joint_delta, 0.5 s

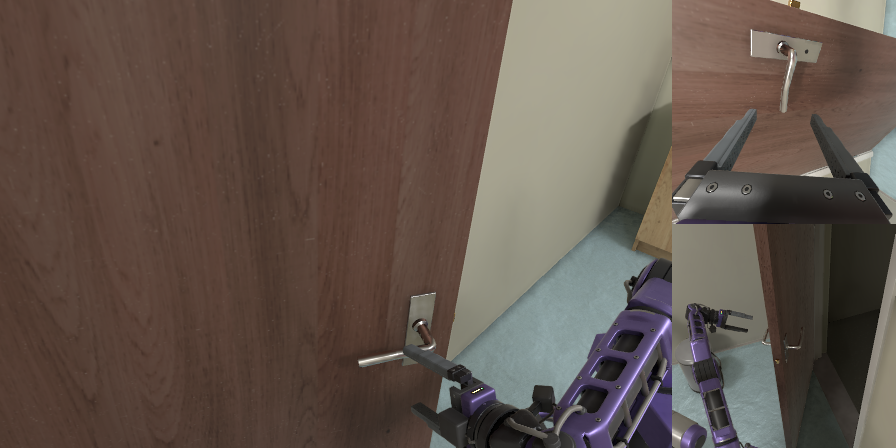R joints -39 49 0 49 -65 102 15, 609 197 1132, 35 -85 -39, -13 37 -92, 80. Torso joints 48. Camera 803 687 1727, -13 -83 -55, -99 14 2

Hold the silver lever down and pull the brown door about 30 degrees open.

R493505499487499511495500
